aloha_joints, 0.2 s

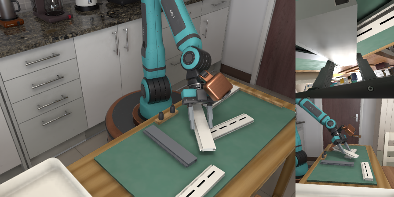R joints -23 -14 137 -36 18 45, 569 173 811, 69 10 -72, -14 99 0, 48. Camera 1279 53 1377, -83 -7 -55, -7 100 -1
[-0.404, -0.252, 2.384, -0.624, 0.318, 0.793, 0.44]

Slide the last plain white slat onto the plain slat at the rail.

[-0.491, -0.263, 2.395, -0.912, 0.483, 1.264, 0.38]
